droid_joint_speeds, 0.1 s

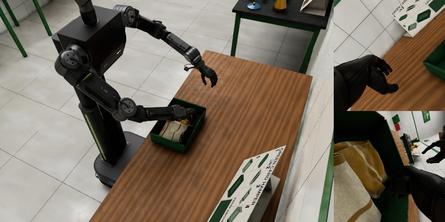R joints 48 2 -91 49 86 -20 -70, 501 114 838, 37 8 -93, -10 99 5, 0, tips 12 37 105, 20 44 106, 3 38 106, -11 38 102, -23 39 92. L joints 5 49 -22 101 32 -39 21, 521 310 962, 20 -4 -98, -96 16 -21, 34, tips 12 -16 105, 18 -63 106, 3 -62 106, -11 -63 102, -23 -65 91. Torso joints 901. Base. Camera 917 -799 2075, -35 56 -75, 88 47 -7

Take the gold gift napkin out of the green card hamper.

[0.09, 0.09, 0.00, 0.44, -1.01, -0.22, 1.06, 1.00, 0.000, 0.010, 0.000, 0.000, 0.000, 0.000, 0.000, 0.000, 0.000, 0.000, 0.000, 0.000, 0.000, 0.000, 0.000, 0.00, 0.00, 0.00, 0.00, 0.00, 0.00, 0.00, 0.58, 0.000, 0.000, 0.000, 0.000, 0.000, 0.000, 0.000, 0.000, 0.000, 0.000, 0.000, 0.000, 0.000, 0.000, 0.000, 0.000, 0.000, 0.000, 0.00]
